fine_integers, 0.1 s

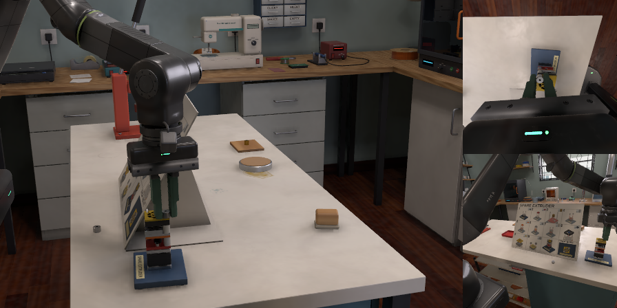R 534 -438 124, 0 0 -100, -99 -17 0, 15. Base. Camera 504 -1413 519, 14 95 -29, 99 -15 -2
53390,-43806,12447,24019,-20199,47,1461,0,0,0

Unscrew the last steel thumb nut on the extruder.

53402,-43697,12437,27958,-14284,35,2962,-6,-13,0
